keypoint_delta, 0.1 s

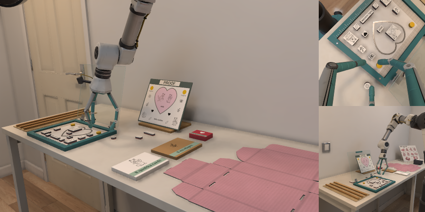R -272 332 1117, -25 96 14, 51 1 86, 63, tips 0 -24 200, 21 12 200, -57 33 199. Base. Camera 394, -1 23 97, 100 4 0

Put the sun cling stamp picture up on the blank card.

R503499500509502508501502490t500502500i498499500m511494500 B500500500
